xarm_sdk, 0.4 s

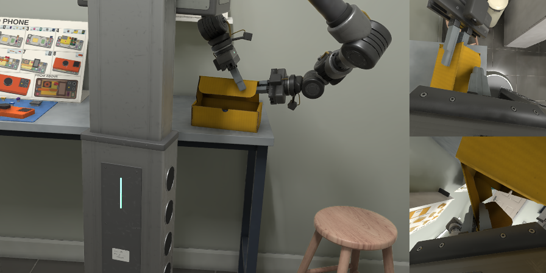R 393 -203 132, 5 98 -17, -75 -7 -65, 8. L 334 -190 147, 2 -50 -87, -100 -6 0, 0. Base. Camera -1236 -452 495, 92 22 -31, 25 -97 5
right.set_servo_cartesian([393.1, -203.4, 131.9, -104.6, 47.6, -13.7])
right.set_gripper_position(62)
left.set_servo_cartesian([333.9, -189.9, 147.1, 179.7, -30.1, -86.6])
left.set_gripper_position(0)
base.move(0.0, 0.0, 0.0)

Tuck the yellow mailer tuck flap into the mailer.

right.set_servo_cartesian([395.8, -203.1, 134.8, -106.0, 51.1, -14.7])
right.set_gripper_position(1)
left.set_servo_cartesian([330.8, -191.5, 169.4, 179.9, -30.1, -86.7])
